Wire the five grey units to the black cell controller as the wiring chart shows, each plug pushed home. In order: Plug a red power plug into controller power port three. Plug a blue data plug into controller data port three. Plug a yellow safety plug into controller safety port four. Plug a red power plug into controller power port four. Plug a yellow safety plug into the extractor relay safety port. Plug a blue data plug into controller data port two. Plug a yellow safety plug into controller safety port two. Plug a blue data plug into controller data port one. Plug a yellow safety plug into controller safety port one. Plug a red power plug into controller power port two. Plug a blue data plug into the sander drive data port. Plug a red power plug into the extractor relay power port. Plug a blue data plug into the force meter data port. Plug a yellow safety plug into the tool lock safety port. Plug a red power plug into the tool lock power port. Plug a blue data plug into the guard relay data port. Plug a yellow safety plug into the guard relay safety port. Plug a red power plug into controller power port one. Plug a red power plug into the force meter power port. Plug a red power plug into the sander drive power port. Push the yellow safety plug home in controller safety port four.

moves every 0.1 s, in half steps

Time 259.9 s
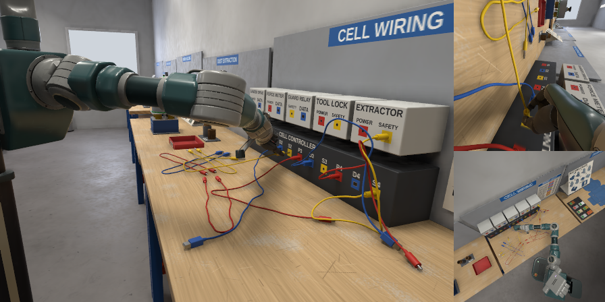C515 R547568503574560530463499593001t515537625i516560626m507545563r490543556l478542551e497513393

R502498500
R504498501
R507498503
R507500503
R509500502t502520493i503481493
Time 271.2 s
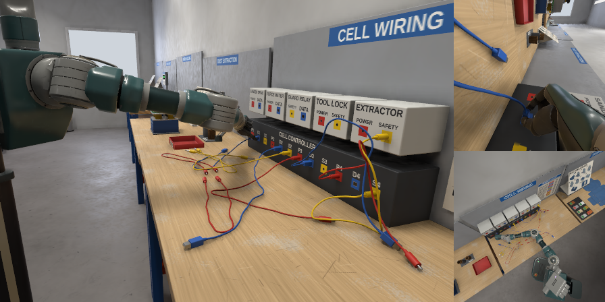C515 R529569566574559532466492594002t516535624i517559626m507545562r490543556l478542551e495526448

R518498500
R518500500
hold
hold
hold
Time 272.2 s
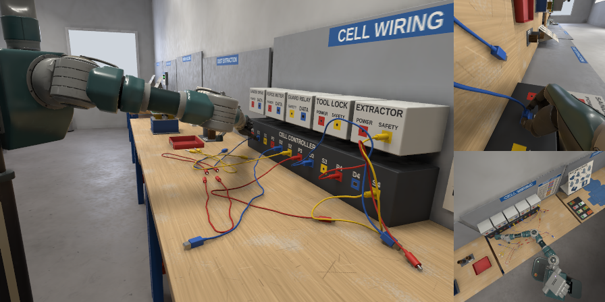C515 R530569566574559532466492594006t516532625i516561627m507545562r490543556l478542551e495526449

R493496497t501498500i500502500
R476480491t500495500i499506499m500500502r500499502l500499501
R454462485m500499505r500498504l501498503
R432460475t499498500i499503499m500497506r500497505l501498506
R416472468i499500500m500500505r500499506l500500504
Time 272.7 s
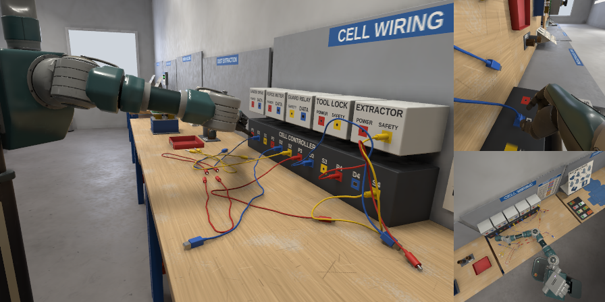C515 R521563564574559532466492594012t516528625i516566626m507544567r490541559l479540554e496526445

R418486470m500501504l500499503
R434496477t499501500m500501504r500500503l500500502
R462500485m500500502r500500502
Rm499500502r500500502l500500502
Rm499500502r500500502
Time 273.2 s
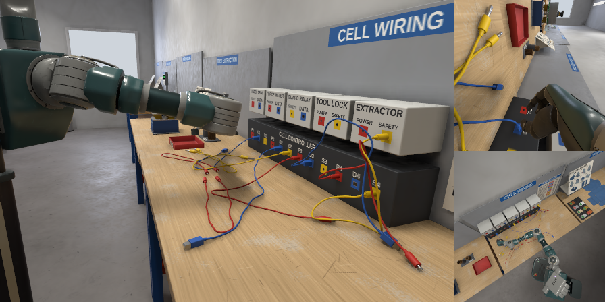C515 R507561559575559532466492594011t515529625i515566626m507544572r490541564l478540558e497527441

hold
Rm500500502 B501501500
Rl501500501 B506507500
B516517499
B527528498
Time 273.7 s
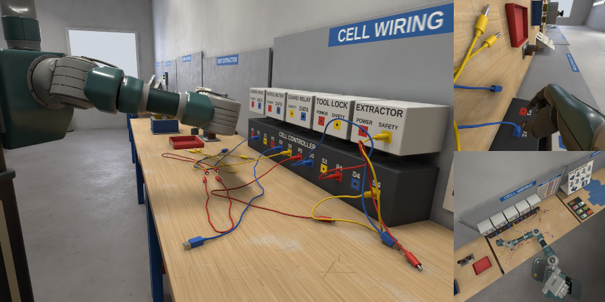C515 R506561561574559532467492594011t515529625i515566626m506544574r490541566l479539560e495527445

B534536498
B536539498
B534536498
B526528498
B515516498
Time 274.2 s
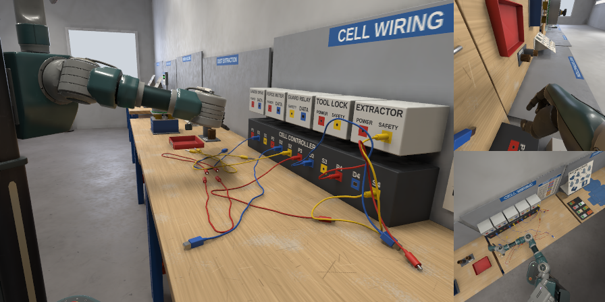C515 R497562586575559531467493594011t515529625i515566626m506544574r490541566l479539560e486527468

hold
hold
hold
hold
hold
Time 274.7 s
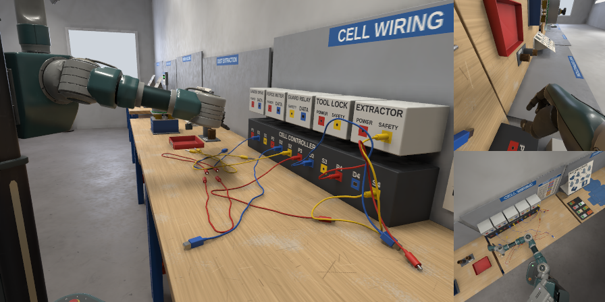C515 R497561586575559531467492594011t515529625i515566626m506544574r490541566l479539560e485527469

hold
R498498498
hold
hold
hold
hold
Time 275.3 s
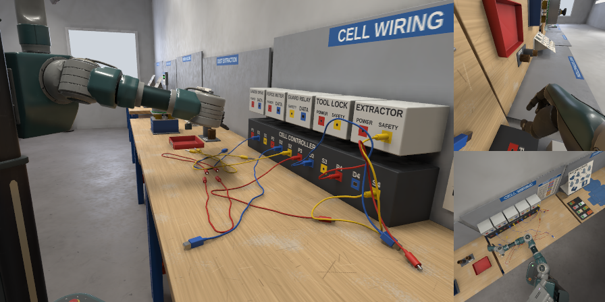C515 R497561586575559531467492594011t515529625i515566626m506544574r490541566l479539560e485527469

R496498503502498500500
R495496507502496498500
R493496514504492497500
R490494520507486494500
R487494525509482492500e499496506
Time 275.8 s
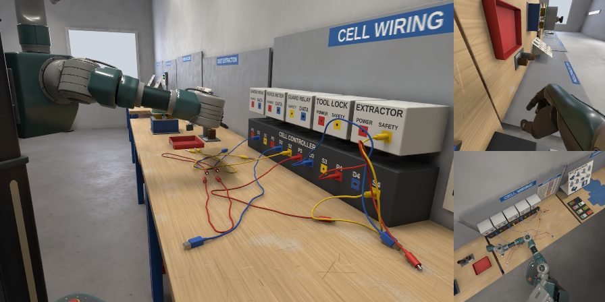C515 R496561591574555539460490591011t515529625i515566626m506544574r490541566l479539560e485527470

R484492530509480492500e500488510
R481490535511476492500e498492513
R477490537512470489500e498494511
R471490537512466487500e497494515
R466490535512464487500e497492515
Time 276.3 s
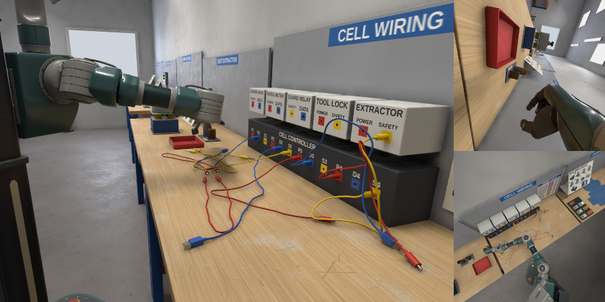C515 R489558602565543562436487576011t515529625i515566626m506544574r490541566l479539560e485525473

R461494530511460485500e497492515
R456496525511456483500
R451498520509452484500
R449504512507450484500
R449506502507448482500
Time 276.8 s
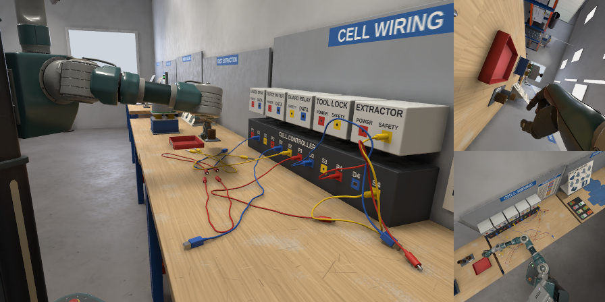C515 R476558608537529588409493541011t515529625i515566626m506544574r490541566l479539560e484522478

R447512492505446483500e493492518
R447518482501446484500e492496522
R453522471497446484500e493490524
R459524459493444485500
R465526450491444486500
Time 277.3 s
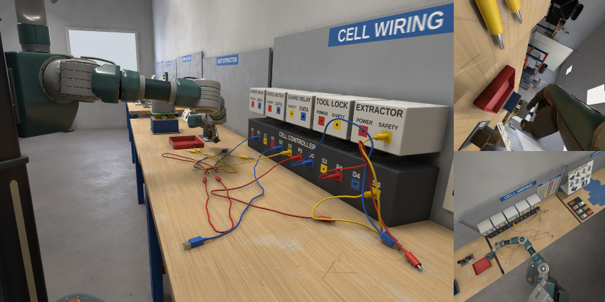C515 R462564601493529596401508490011t515529625i515566626m506544574r490541566l479539560e482518482

R474524442489446486500
R481524437485448487500
R490520431483452489500e493482524
R498518429482454491500
R504510430482458491500
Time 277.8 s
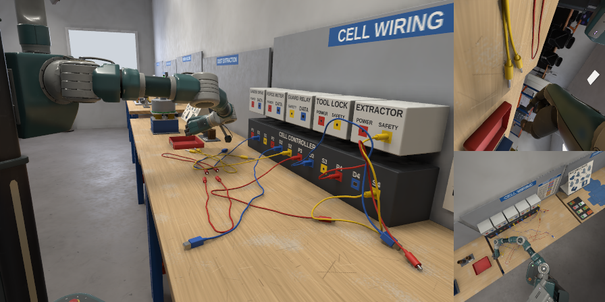C515 R459570582455543578417513446011t515529625i515566626m506544574r490541566l479539560e481514486

R508506431482460491500
R513502432480464494500
R516498438480470494500
R515496446483474495500e491488518
R515492452483478497500
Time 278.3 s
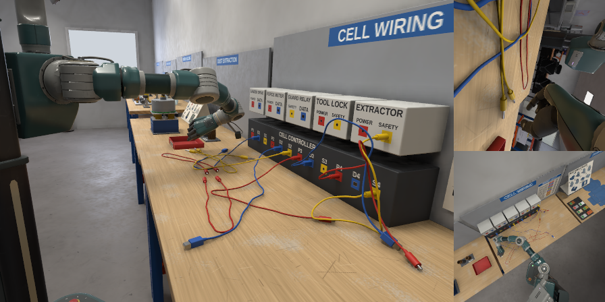C515 R463571564438557554437505422011t515529625i515566626m506544574r490541566l479539560e480511489

R512492461485482497500
R510492469489486498500
R505494476492490500500
R503494485494494499500
R499496494498496498500
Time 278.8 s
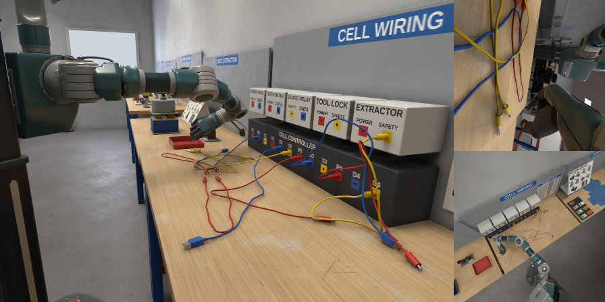C515 R465570557434561543445499416011t515529625i515566626m506544574r490541566l479539560e479509490

hold
hold
hold
R488522502
R481544506500498500500
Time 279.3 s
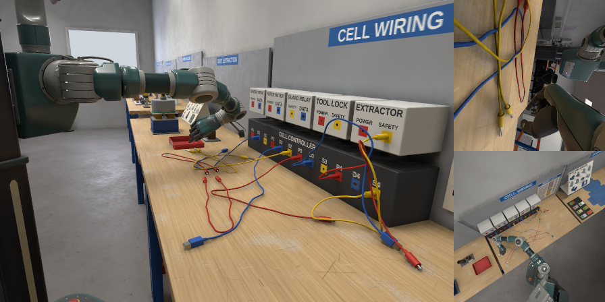C515 R464573558433562542446499416011t515529625i515566626m506544574r490541566l479539560e479510491

R483554506500496500500
R489548504
R494538501
R498526498
R505514493500498498500
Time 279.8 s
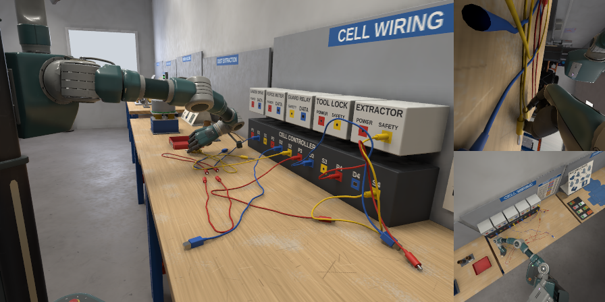C515 R462583559432561541447499415010t513530624i515566626m506544574r490541566l479539560e475518495

R510506490
R508506490t502499500i500499499
R505508493t502499500
hold
Rt503500500i501498500
hold
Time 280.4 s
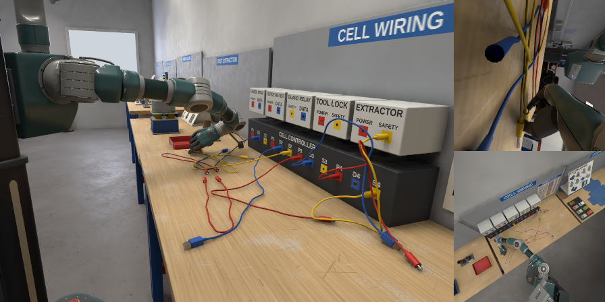C515 R464583558432561541448499415011t514529624i515566626m506544574r490541566l479539560e475519496

Ri500497500
hold
Rt504499500i501497499
R499506496
R501504496i501497499
Rt504500500
Rt503501500
Rt502505499i501495499m500500499r500500499l500500499
R499504496t502509498i502491498m500500497r500500497l500500497
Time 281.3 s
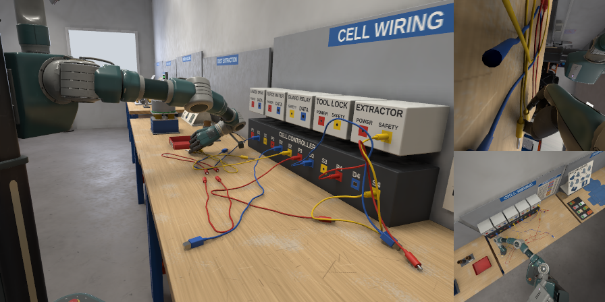C515 R464583558432561540448499415010t514529624i515565625m506544574r490541566l479539560e475519496

Rt502510497i502489497
Rt501507498m500500497r500500497
Rt500499501i500498500m500500497r500500497l501501498
Ri500498500m500500497l500501498
Rt501509498i502488497m500500497r500501498l500500498
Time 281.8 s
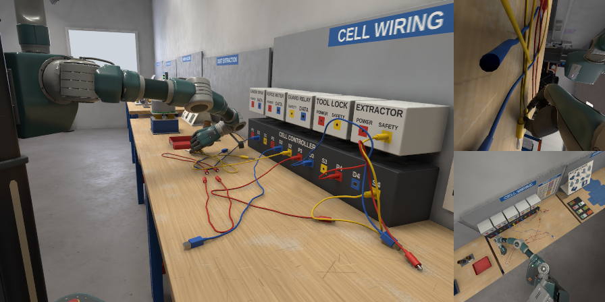C515 R464583558432561540448499415004t515534623i515561625m506544569r490541561l479540556e475519496

Rt503521492i504479491m500500497r500501498l500500498
Rt503525489i505474488m500500497r500501497l500501498
Rt503525489i505472487m500500497l500501498
Rm500500497r500501497l500501498
Rl500501498
